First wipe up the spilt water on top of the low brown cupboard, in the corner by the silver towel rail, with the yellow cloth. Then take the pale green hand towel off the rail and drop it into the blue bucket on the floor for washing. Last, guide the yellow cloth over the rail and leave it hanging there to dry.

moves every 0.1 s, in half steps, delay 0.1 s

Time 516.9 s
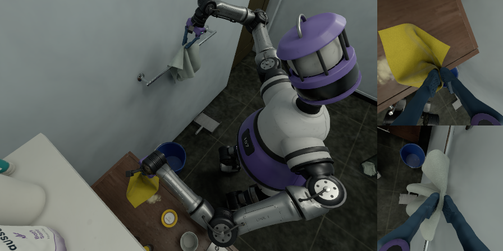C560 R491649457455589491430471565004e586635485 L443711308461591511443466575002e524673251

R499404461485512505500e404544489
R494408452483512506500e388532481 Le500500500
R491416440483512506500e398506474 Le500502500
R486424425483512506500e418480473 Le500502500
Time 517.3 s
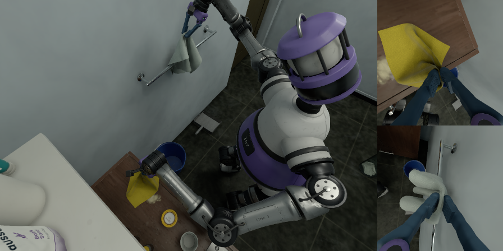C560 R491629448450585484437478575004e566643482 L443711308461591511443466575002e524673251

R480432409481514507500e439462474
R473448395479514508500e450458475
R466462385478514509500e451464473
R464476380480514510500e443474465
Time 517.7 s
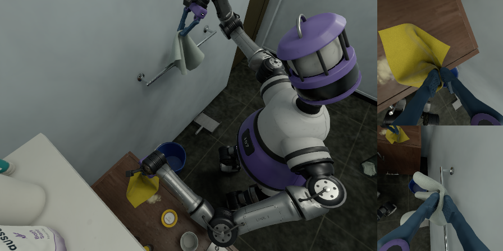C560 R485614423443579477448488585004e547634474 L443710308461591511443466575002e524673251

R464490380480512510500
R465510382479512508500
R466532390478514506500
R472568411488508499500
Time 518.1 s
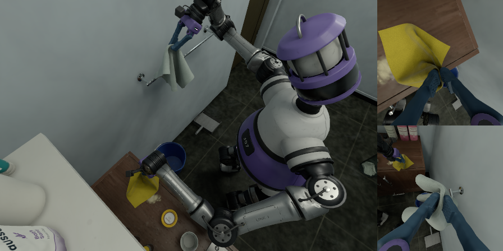C560 R479615399437573473456496590004e537632467 L443711308461591511443466575002e524673251

R480598436500502491500
R486616462504500489500
R491624478504500489500
R494626483505500487500
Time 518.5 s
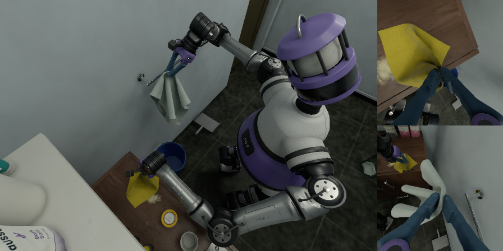C560 R475637387441576474459499591004e531638463 L442711308461591511443466575002e524673251

R494624483505500487500
R493624481505500488500
R494624483505500488500
R494624483504500489500
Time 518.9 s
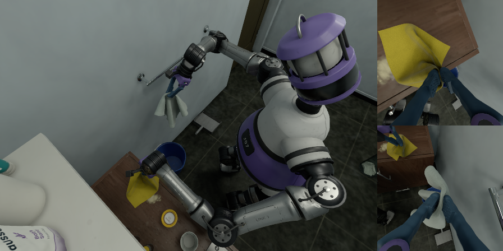C560 R473666382449583477459500591004e531649463 L443711308461591511443466575002e524673251

R492624484504500489500
R490624485505500488500
R487624486505500488500
R482622491503500492500
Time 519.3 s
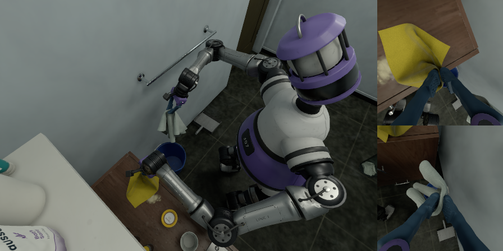C560 R471694379457588481459500591004e530660460 L443711308461591511443466575002e524673251

R480622496
R478622500500500500500
R474620501
R469620504499500503500e505540482
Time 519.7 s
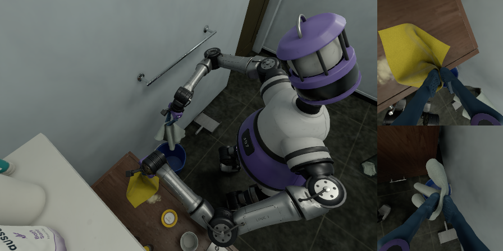C560 R465725378460590482458500591004e531673455 L443711308461591511443466575002e524673251

R466620508498500505500e503538479
R466618508
R469616509
R474610506499500503500
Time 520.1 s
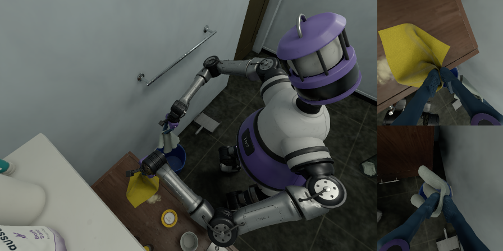C560 R459749379458589481458500591004e531680451 L443711308461591511443466575002e524673251

R478602506498502505500
R485594505
R488586503499500503500
R492582502499500503500
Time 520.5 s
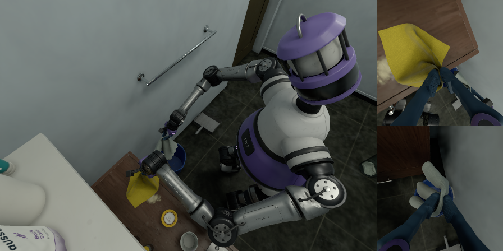C560 R455774380457588480458500591004e532692440 L443711308461591511443466575002e524673251

R494582501
R496584502499500503500e499530452
R496584502e498528445
R498582501499502503500e500530436
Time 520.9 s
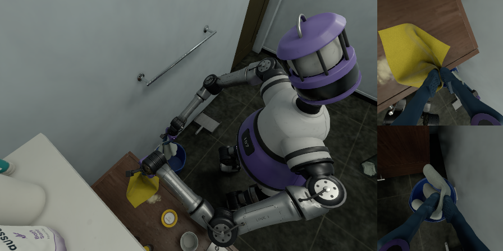C560 R454791380456587480458500591004e532697433 L443711308461591511443466575002e524673251

R497578499e499528425
R497562499499500503500
R496540502
R496518502
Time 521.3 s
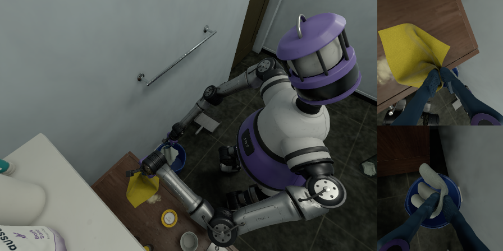C560 R454807380454586479458500591004e532704417 L442711308461591511443466575002e524673251

hold
hold
hold
hold
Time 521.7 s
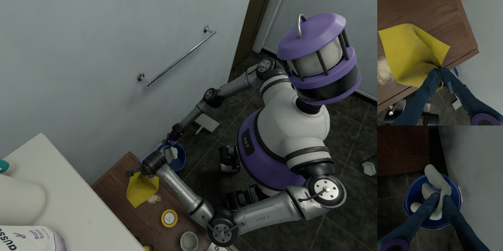C560 R454808380454586479458500591004e532704413 L443711308461591511443466575002e524673251

hold
hold
hold
hold
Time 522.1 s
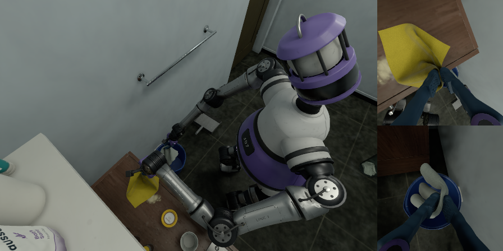C560 R454808380454586479458500591004e532704413 L443711308461591511443466575002e524673251

hold
hold
hold
hold
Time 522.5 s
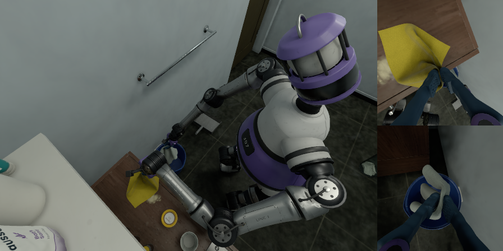C560 R454808380454586479458500591004e532704413 L443711308461591511443466575002e524673251

hold
hold
hold
hold
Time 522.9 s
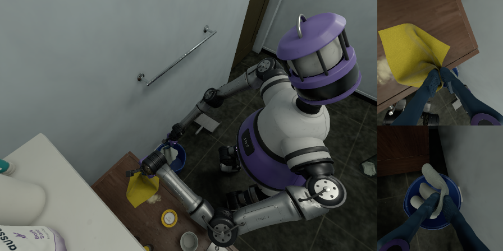C560 R454808380454586479458500591004e532704413 L443711308461591511443466575002e524673251

hold
hold
hold
hold
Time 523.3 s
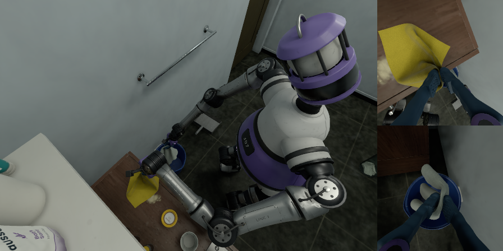C560 R454808380454586479458500591004e532704413 L443711308461591511443466575002e524673251

R500500500
hold
hold
hold
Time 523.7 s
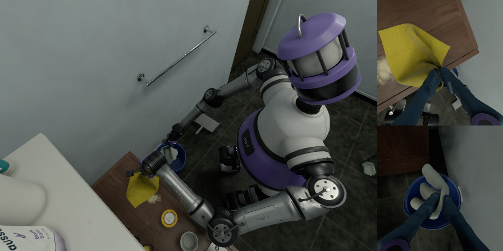C560 R454808380454586479458500591004e532704413 L443711308461591511443466575002e524673251

R500500500
hold
hold
hold
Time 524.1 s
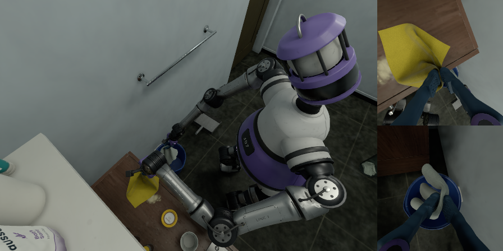C560 R454808380454586479458500591004e532704413 L443711308461591511443466575002e524673251

hold
hold
hold
hold
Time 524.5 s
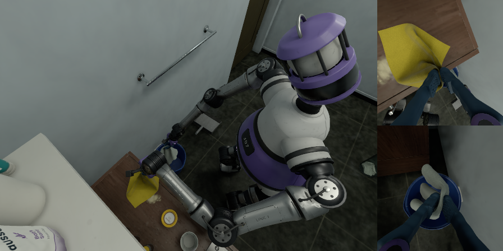C560 R454808380454586479458500591004e532704413 L443711308461591511443466575002e524673251

hold
hold
hold
hold
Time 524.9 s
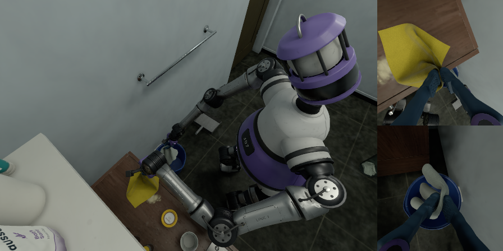C560 R454808380454586479458500591004e532704413 L443711308461591511443466575002e524673251

hold
hold
hold
hold
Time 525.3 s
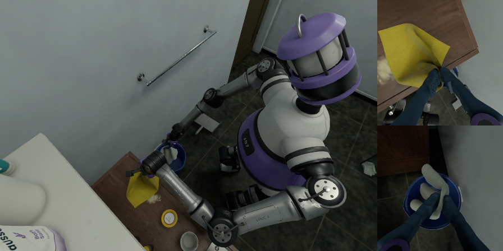C560 R454808380454586479458500591004e532704413 L443711308461591511443466575002e524673251

hold
hold
hold
hold
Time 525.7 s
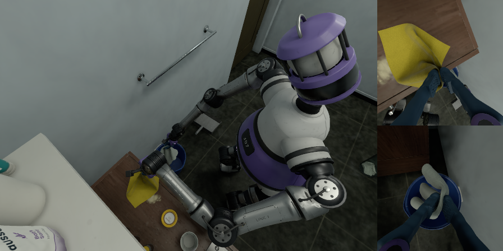C560 R454808380454586479458500591004e532704413 L443711308461591511443466575002e524673251

hold
hold
hold
hold
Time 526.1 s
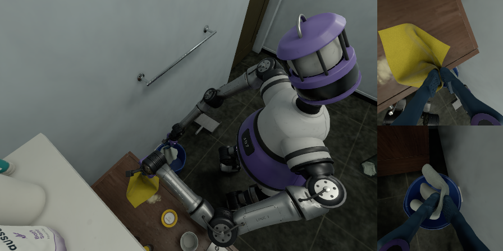C560 R454808380454586479458500591004e532704413 L443711308461591511443466575002e524673251

hold
hold
hold
R500498500500500500536
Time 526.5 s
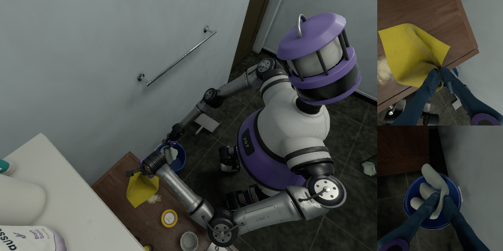C560 R454808380454586479458500591004e532704413 L443711308461591511443466575002e524673251

R500496500500500500540
R500492500500500500540
R500484500500500500540
R502468495499492507524
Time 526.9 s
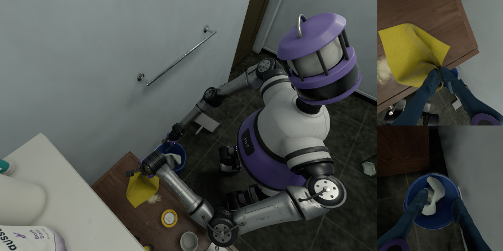C560 R454807380454586479458500591052e532704415 L443711308461591511443466575002e524673251

R505448487499482516500
R507422479497472526500
R507396472496464533500
R511382468495460536500
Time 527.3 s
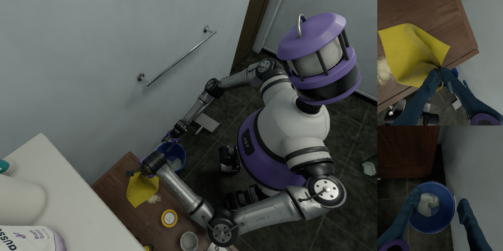C560 R455792377446578470445493583070e535702429 L443711308461591511443466575002e524673251

R512374465494458538500e544488572
R512372465495456540500e543490561
R510372466496456542500e526478554
R508372463496454542500e505462547
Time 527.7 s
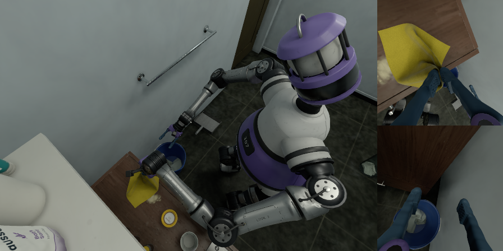C560 R458764369438560449426476562070e544699446 L443711308461591511443466575002e524673251

R506374457496454542500
R503382447496454542500
R498394436496452542488
R492408424496452542500
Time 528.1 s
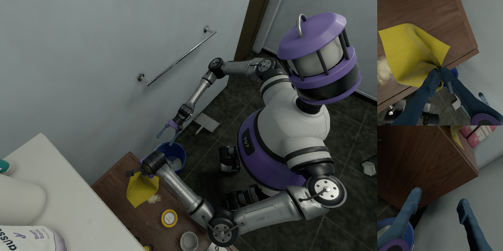C560 R459737359444539427420452536070e540686455 L443711308461591511443466575002e524673251

R486422411496454542478
R480440408496458538500
R478456413496464533489e428456421
R483472433499474525500e451472435
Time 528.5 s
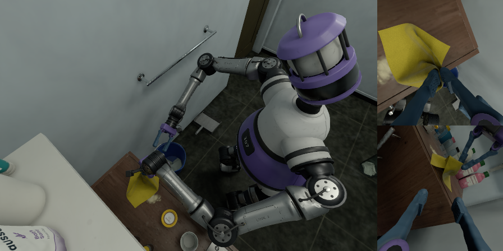C560 R456722339463522410430429512045e523671446 L443711308461591511443466575002e524673251

R488482457499484516500e472488456
R495492480499492507500
hold
R500502500
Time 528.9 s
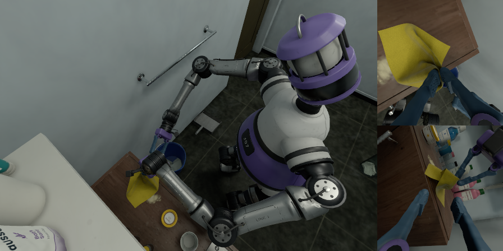C560 R454718331471517406437422505045e515667435 L443711308461591511443466575002e524673251

hold
R500500500
hold
R504500498 L504500498500494500500
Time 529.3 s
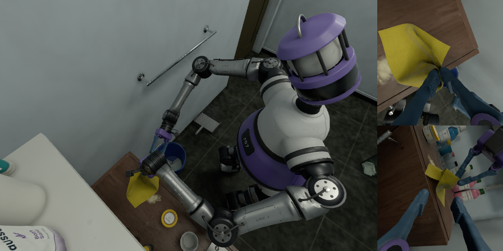C560 R454719331471517406437422505045e515667435 L443711308461591511443466575002e524673251

R513498494497502499500 L513500494503486501500
R518498491 L523498489505476502500
R520500490497502499500 L531496485507468501500
R519498489497502499500 L536496483509462500500
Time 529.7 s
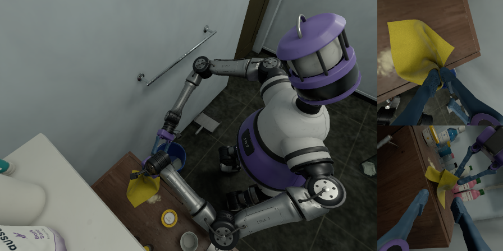C560 R457718330469516406437423507045e516669436 L446710306458591508433463565002e526675248

R519500489496502497500 L539498483509458500500
R518498491 L538498482509458500500
R520500490497502499500 L534498483509462500500
R514498493 L527498487507470501500
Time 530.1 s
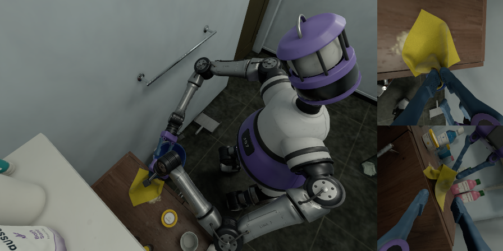C560 R461718328468515406436424510045e518672438 L455710303456590501417459538002e530679244

L518498491504480500500
L511500495502488499500
hold
L502500499
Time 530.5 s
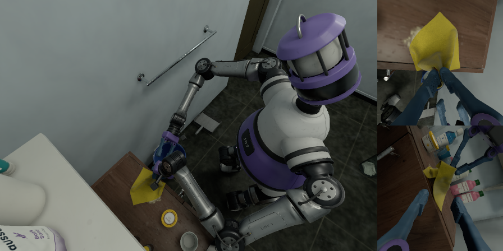C560 R463718327468514406436424511045e519674439 L458709301456590498413458525002e532681242

hold
hold
hold
hold
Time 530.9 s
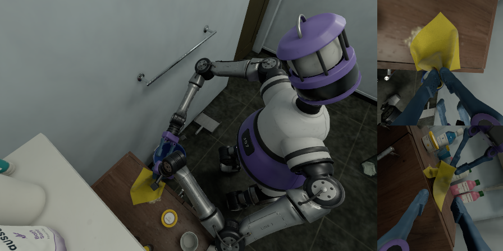C560 R463718327468514406436424511045e519674439 L459709301456590498413458525002e532682242

hold
hold
hold
hold
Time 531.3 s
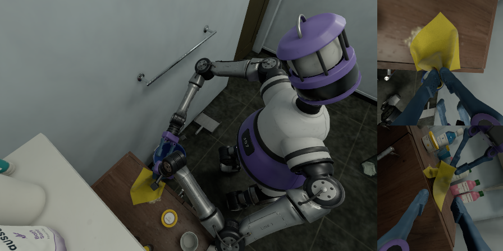C560 R463718327468514406436424511045e519674439 L459709301456590498413458525002e532681242

hold
hold
hold
hold
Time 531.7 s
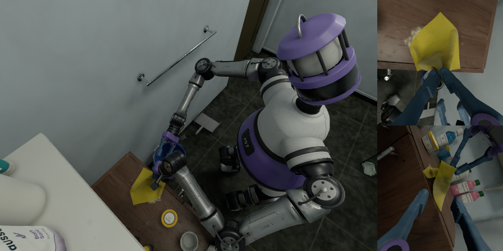C560 R463718327468514406436424511045e519674439 L458709301456590498413458525002e532681242

hold
hold
hold
hold
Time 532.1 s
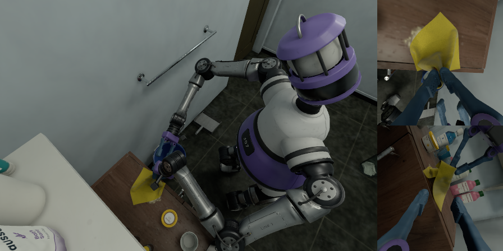C560 R463718327468514406436424511045e519674439 L458709301456590498413458525002e532681242

hold
hold
hold
hold
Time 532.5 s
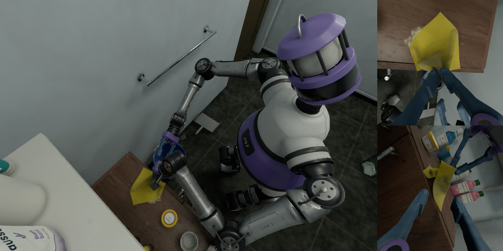C560 R463718327468514406436424511045e519674439 L458709301456590498413458525002e532681242

hold
hold
hold
hold
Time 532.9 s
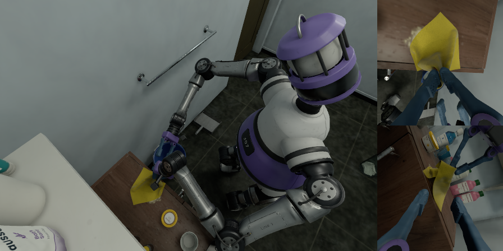C560 R463718327468514406436424511045e519674439 L459709301456590498413458525002e532681242

hold
hold
hold
hold
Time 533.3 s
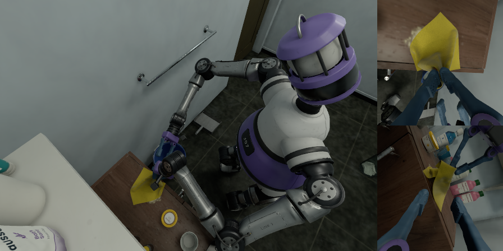C560 R463718327468514406436424511045e519674439 L458709301456590498413458525002e532681242

hold
hold
hold
hold
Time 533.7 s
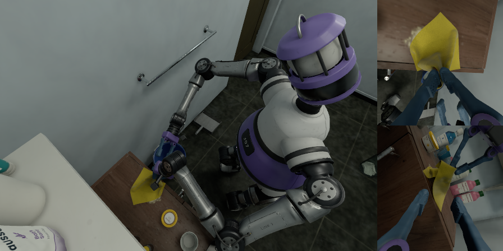C560 R463718327468514406436424511045e519674439 L458709301456590498413458525002e532681242

hold
hold
hold
hold
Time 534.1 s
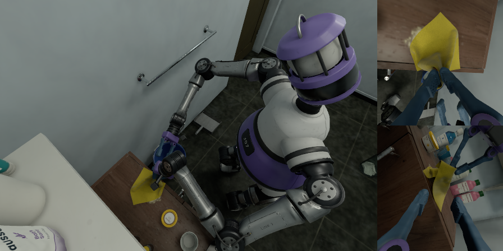C560 R463718327468514406436424511045e519674439 L458709301456590498413458525002e532681242

hold
hold
hold
hold
